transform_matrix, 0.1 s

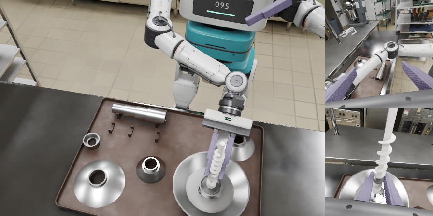R 696 111 183, 87 0 -49, 0 -100 0, 27. L 307 71 451, 42 -76 -49, -88 -48 -1, 128. Camera 1084 95 948, -58 -20 -79, -31 95 -1
right matrix: 0.493 0.001 0.870 0.696 0.002 -1.000 0.000 0.111 0.870 0.001 -0.493 0.183; gripper: 0.027
left matrix: 0.231 -0.877 0.421 0.307 -0.431 -0.480 -0.764 0.071 0.872 -0.006 -0.489 0.451; gripper: 0.128

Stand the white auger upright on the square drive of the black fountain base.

right matrix: 0.500 0.001 0.866 0.695 0.004 -1.000 -0.001 0.111 0.866 0.004 -0.500 0.175; gripper: 0.009
left matrix: 0.230 -0.877 0.422 0.307 -0.431 -0.480 -0.764 0.071 0.872 -0.006 -0.489 0.451
